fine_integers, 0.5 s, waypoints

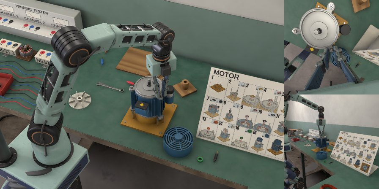R 417 -234 206, 0 0 -100, 80 -60 0, 16. Camera -557 -752 1358, 58 36 -73, 51 -86 -2
41707,-23386,20621,-28121,-13980,24,1601

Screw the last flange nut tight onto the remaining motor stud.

41693,-23389,20623,-22572,-21833,33,5
